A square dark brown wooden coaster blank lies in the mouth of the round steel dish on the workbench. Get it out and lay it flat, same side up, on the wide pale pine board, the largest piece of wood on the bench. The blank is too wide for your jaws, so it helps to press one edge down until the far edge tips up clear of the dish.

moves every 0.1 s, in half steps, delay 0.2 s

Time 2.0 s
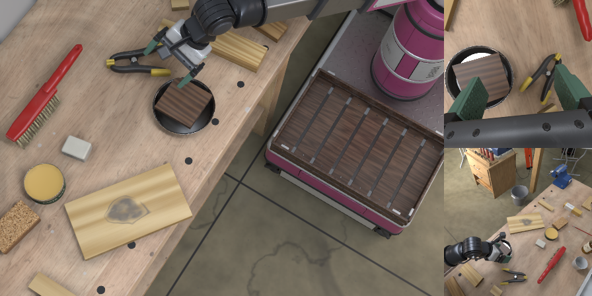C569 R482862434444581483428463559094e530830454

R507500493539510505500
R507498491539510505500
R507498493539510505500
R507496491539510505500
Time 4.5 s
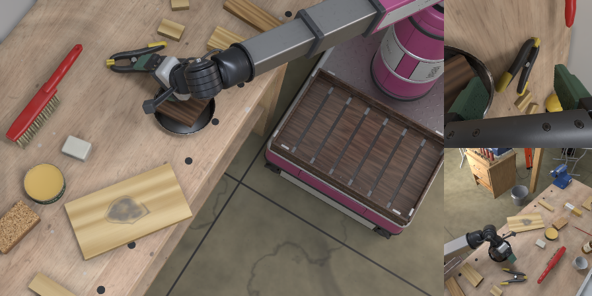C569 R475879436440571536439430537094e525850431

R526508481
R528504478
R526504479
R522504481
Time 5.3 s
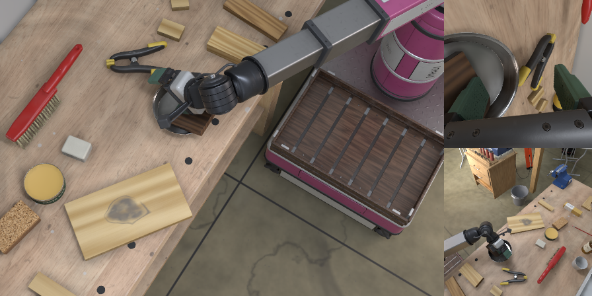C569 R483882429440571537439429536093e532852426

R502498498498500502500
R505488495498498502460
R519474492497494506460
R536460485498488512460
R560452476497482521500
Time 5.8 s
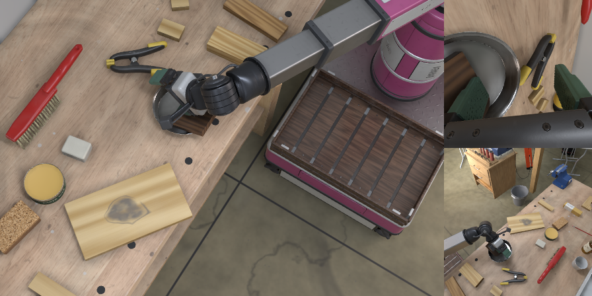C569 R484882429439571537439429536094e533852426

R575452468495476525468
R581456470496474529500
R581468472496472529500
R577494484495474527500
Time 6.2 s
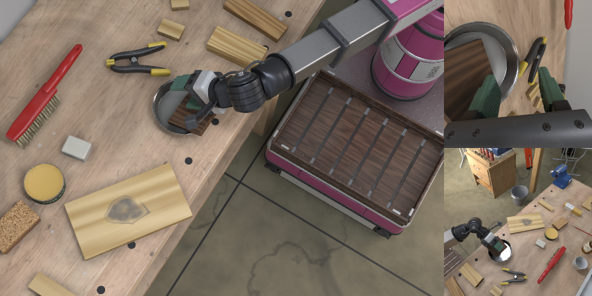C569 R496872424425562525446422530049e554847427

R570522497495474527500
R560546509495476525500
R552556514495478523500
R538548513496484517500
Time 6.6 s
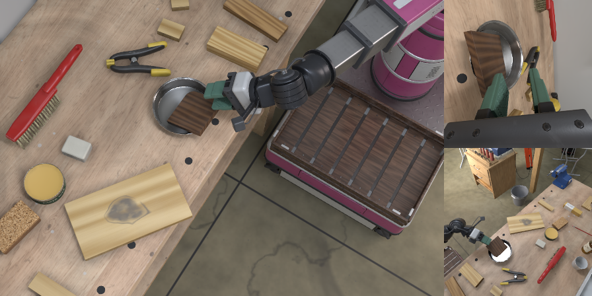C569 R511873421412546508457413524032e574857435

R525532509497490510500
R511514505
R504504501500498502500
hold
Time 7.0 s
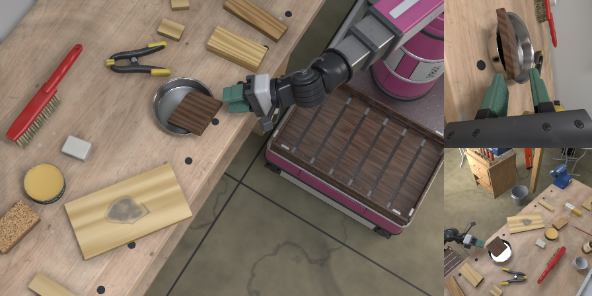C569 R519881423407536498464409522032e582867442

hold
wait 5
R490500497500502500500
R479504495500504500500
R469508494
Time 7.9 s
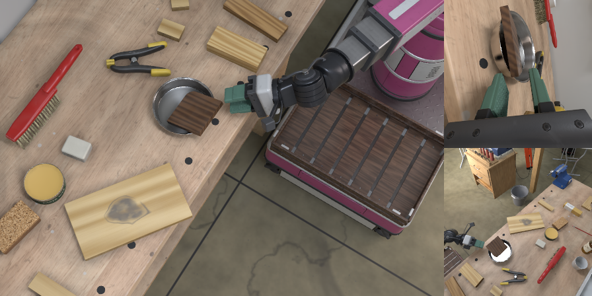C569 R519882424407536498464409522032e582867441

R467510496500502500500
R471508498
R479506497
R488502500
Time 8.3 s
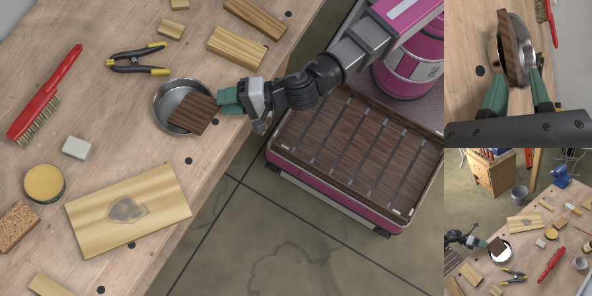C569 R513883423407536500465409522032e576869440

hold
R500498500
R502498498500500500468
hold
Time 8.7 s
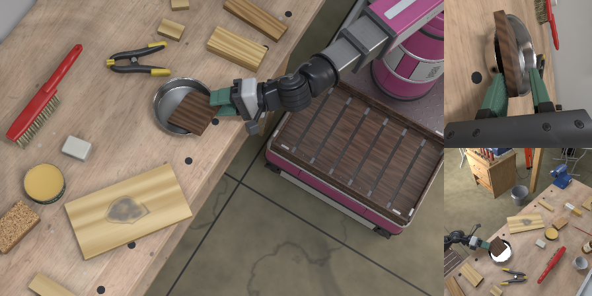C569 R510884423407536500465409522032e574869439

hold
hold
hold
R500498500
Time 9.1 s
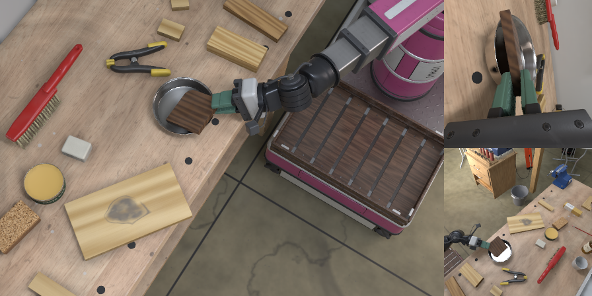C569 R511884423407536500465409522011e574869439

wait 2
R500486500
R500472498
R495454495
R490444487502496500500
R474450467504486501500
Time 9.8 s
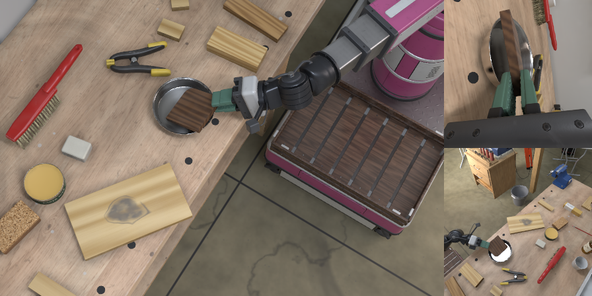C569 R510879422407536500465409522011e574865439

R457466445505476505500
R438488423507468507500
R429500412507462507500
R424506405509460507500
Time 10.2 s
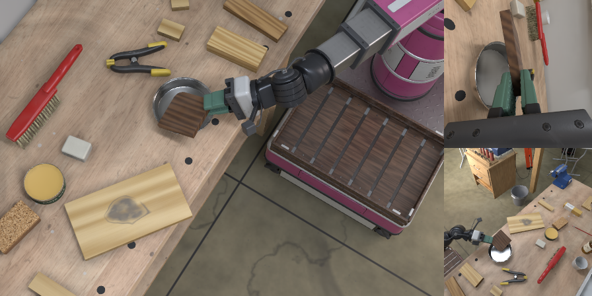C569 R502872413407534487464408514011e566860435

R424506405509460507500
R425506403509460507500
R426506404509458507500
R426506404509458507500
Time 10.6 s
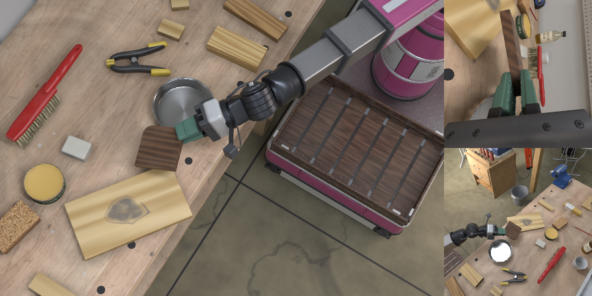C569 R487874393412532464466406498011e549862427

R428506406509460507500
R435512415507464507500
R447520428507468507500
R466530454504478503500
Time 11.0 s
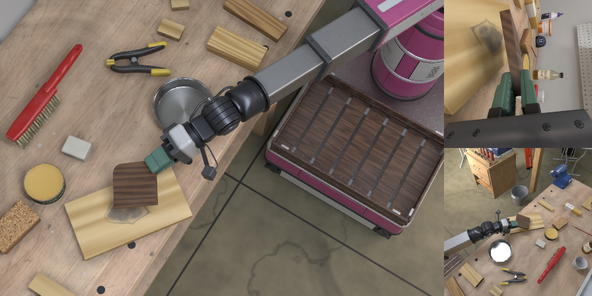C569 R472876375424531443473405484011e529864418

R483536474502488502500
R495530491
R500518496
hold
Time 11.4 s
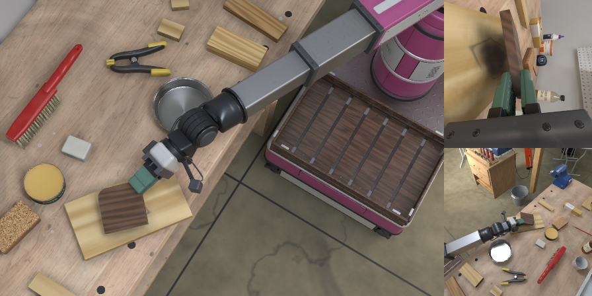C569 R467883368429531436477405479011e521870415

hold
hold
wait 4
R502498500500500500540
R502498500500500500540
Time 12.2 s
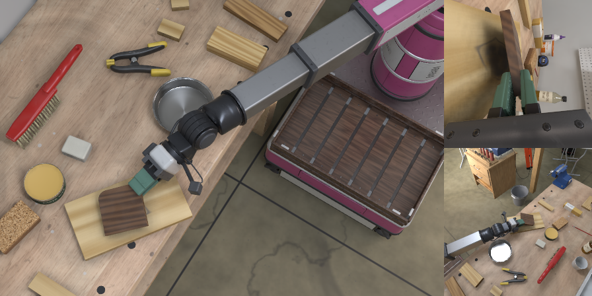C569 R467884368429531436477405479011e521870415

R502498500500500500540
R500498498500500500513
hold
hold
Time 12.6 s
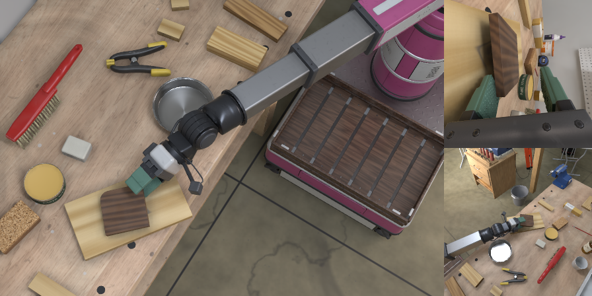C569 R467884368429531436477405479063e521870415

R504498501502500500500
R509498507504500498500
R516498514507500493500
R521498520511500489500
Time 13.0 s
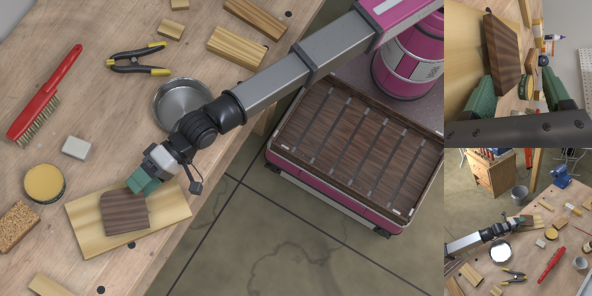C569 R467884369429532437477405479063e521870415

R525490521514500484500
R525478521518500480500
R525458521521500477500
R523438521521500475500
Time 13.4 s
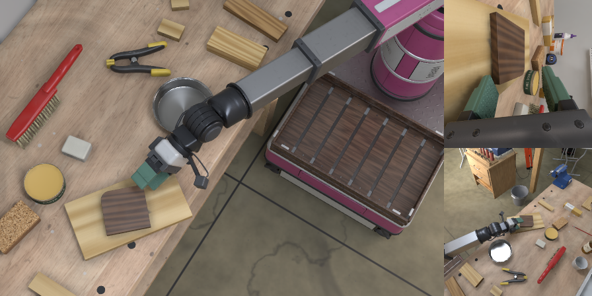C569 R472882373434545440467411470063e524863417

R523420519521500477500
R520412518520500479500
R518418514518500482531
R513436510514500484500
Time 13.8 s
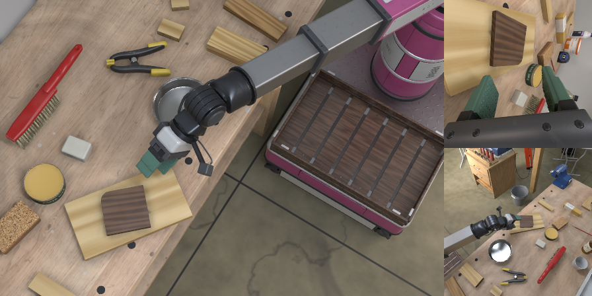C569 R477868377442563448453422458063e524842417

R509460507509500491500
hold
hold
hold
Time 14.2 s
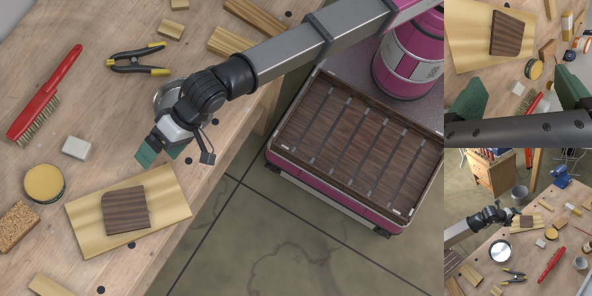C569 R479859379447571453447429453094e524831417

hold
hold
hold
hold
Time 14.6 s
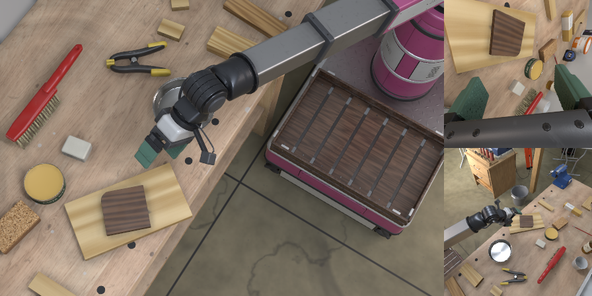C569 R479859379447571453448429453094e524831417

hold
hold
hold
hold
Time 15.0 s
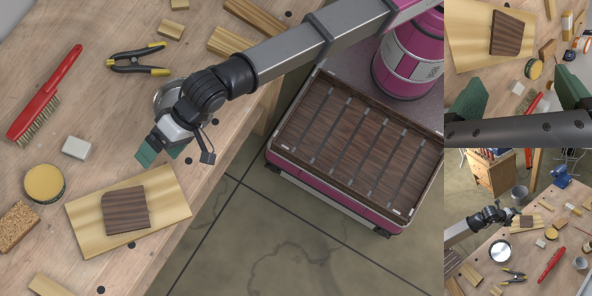C569 R479859379447571453448429453094e524831417

done
